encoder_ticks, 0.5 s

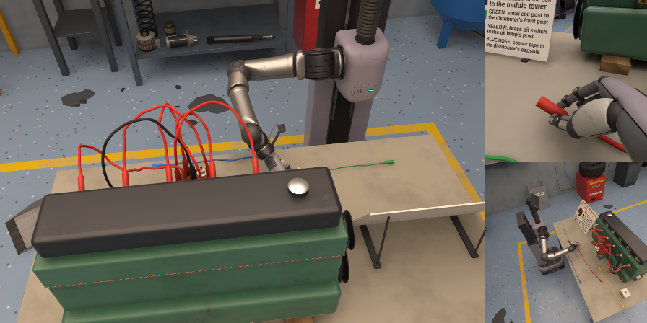R joints 116 111 55 115 -59 -40 6, 407 -292 36, 6 73 -69, 100 -8 0, 0, tips 16 34 104, 17 57 107, 5 29 64, -10 66 102. Torso joints 582. Base. Camera 1331 -514 1102, -69 4 -72, 10 99 -4
3365,3307,2668,3354,1371,1598,2113,0,16,34,104,17,57,107,5,29,64,-10,66,102,582,0,0,2048

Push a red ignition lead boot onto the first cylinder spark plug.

3507,3342,2501,3255,1670,1541,1940,0,17,45,100,17,46,105,5,29,64,-10,66,102,582,0,0,2048
